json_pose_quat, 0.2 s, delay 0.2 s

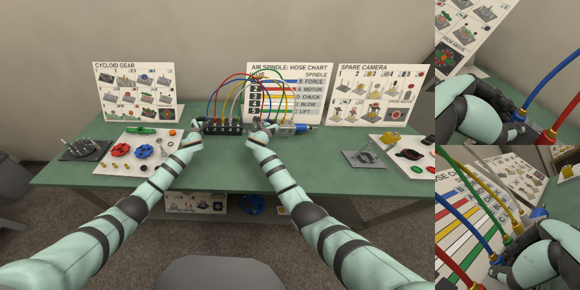R 707 -210 76, 96 8 -27, 7 -100 -2, 9, tips 17 29 104, 14 51 106, 3 51 105. L 707 87 75, 75 -60 -28, -63 -77 -5, 9, tips 15 -28 104, 18 -50 106, 4 -49 105. Base. Camera 136 3 516, 68 4 -74, 5 -100 -1
{"right": {"position": [0.707, -0.210, 0.076], "rotation": [0.030, -0.795, -0.023, -0.605], "gripper": 0.009, "thumb": [0.017, 0.029, 0.104], "index": [0.014, 0.051, 0.106], "middle": [0.003, 0.051, 0.105]}, "left": {"position": [0.707, 0.087, 0.075], "rotation": [0.181, 0.748, -0.285, 0.572], "gripper": 0.009, "thumb": [0.015, -0.028, 0.104], "index": [0.018, -0.050, 0.106], "middle": [0.004, -0.049, 0.105]}, "base": [0.000, 0.000, 0.000]}

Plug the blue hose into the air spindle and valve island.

{"right": {"position": [0.710, -0.207, 0.070], "rotation": [0.037, -0.799, -0.022, -0.600], "gripper": 0.000, "thumb": [0.017, 0.056, 0.090], "index": [0.017, 0.029, 0.096], "middle": [0.004, 0.038, 0.100]}, "left": {"position": [0.709, 0.085, 0.071], "rotation": [0.185, 0.751, -0.284, 0.567], "gripper": 0.000, "thumb": [0.017, -0.057, 0.089], "index": [0.016, -0.026, 0.095], "middle": [0.004, -0.037, 0.100]}}
